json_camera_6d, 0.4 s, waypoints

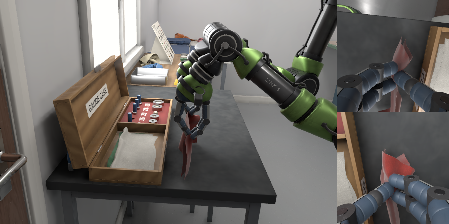R 70 -10 941, -1 93 36, 100 3 -5, 0, tips 0 -7 146, 12 4 146, -12 5 147. L 64 52 784, -1 93 36, -100 -3 4, 0, tips 0 10 147, 12 -2 147, -12 -2 147. Base. Camera 464, 3 -93 -36
{"right": {"position": [0.070, -0.010, 0.941], "rotation": [0.055, -0.362, 0.930, 0.998, 0.031, -0.047], "gripper": 0.000, "thumb": [0.000, -0.007, 0.146], "index": [0.012, 0.004, 0.146], "middle": [-0.012, 0.005, 0.147]}, "left": {"position": [0.064, 0.052, 0.784], "rotation": [-0.053, 0.360, -0.932, -0.999, -0.031, 0.045], "gripper": 0.000, "thumb": [0.000, 0.010, 0.147], "index": [0.012, -0.002, 0.147], "middle": [-0.012, -0.002, 0.147]}, "base": [0.000, 0.000, 0.000]}

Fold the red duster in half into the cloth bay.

{"right": {"position": [0.031, -0.006, 0.949], "rotation": [0.048, -0.362, 0.931, 0.999, 0.036, -0.038], "gripper": 0.000, "thumb": [0.000, 0.003, 0.142], "index": [0.012, -0.002, 0.144], "middle": [-0.012, -0.004, 0.143]}, "left": {"position": [0.026, 0.056, 0.790], "rotation": [-0.051, 0.365, -0.930, -0.998, -0.040, 0.039], "gripper": 0.000, "thumb": [0.000, -0.003, 0.142], "index": [0.012, 0.005, 0.144], "middle": [-0.012, 0.006, 0.144]}, "base": [0.000, 0.000, 0.000]}
